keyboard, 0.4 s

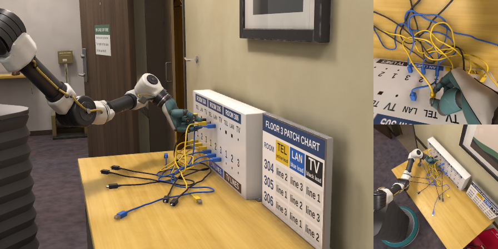R 32 331 1714, 94 9 -34, -4 99 14, 0, tips 14 37 123, 17 58 125, 7 45 63, -10 43 56, -22 42 51. Base. Camera 496, 0 19 98, 100 2 0

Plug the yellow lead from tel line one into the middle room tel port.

> d5 r1 w1 j1
